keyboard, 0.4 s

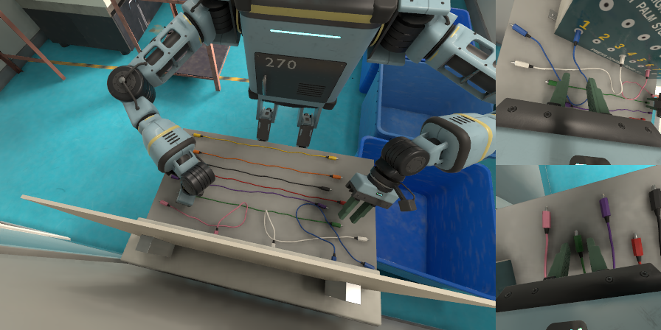R -249 743 254, -46 88 11, 21 -1 98, 30. L 256 627 142, -42 77 -49, -91 -38 19, 30. Base. Camera 765, -3 90 44, 100 3 0

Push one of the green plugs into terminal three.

R> f7 s1
